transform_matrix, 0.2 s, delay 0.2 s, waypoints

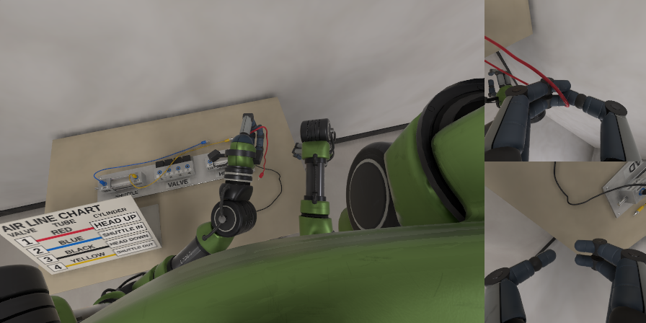R 346 -362 1032, 26 7 -96, 67 71 23, 25, tips 0 -21 130, 12 21 130, -12 20 130. L 367 -152 1339, 75 -56 -34, 44 6 89, 0, tips 0 1 126, 12 -2 129, -12 -2 129. Base. Head -19 67. Camera 87 -20 1823, 38 -13 -92, -32 -95 0
right matrix: -0.694 0.669 0.264 0.346 0.705 0.706 0.066 -0.362 -0.142 0.232 -0.962 1.032; gripper: 0.025; thumb: 0.000 -0.021 0.130; index: 0.012 0.021 0.130; middle: -0.012 0.020 0.130
left matrix: 0.483 0.445 0.754 0.367 0.826 0.055 -0.561 -0.152 -0.291 0.894 -0.341 1.339; gripper: 0.000; thumb: 0.000 0.001 0.126; index: 0.012 -0.002 0.129; middle: -0.012 -0.002 0.129
base: 0.000 0.000 0.000
head: -0.329 1.162

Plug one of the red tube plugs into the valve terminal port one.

right matrix: -0.695 0.669 0.261 0.346 0.703 0.708 0.057 -0.362 -0.147 0.223 -0.964 1.033; thumb: 0.000 -0.022 0.130; middle: -0.012 0.021 0.131
left matrix: 0.484 0.442 0.755 0.367 0.825 0.058 -0.563 -0.152 -0.293 0.895 -0.337 1.319; thumb: 0.000 -0.008 0.118; index: 0.012 0.007 0.123; middle: -0.012 0.006 0.123
head: -0.327 1.147
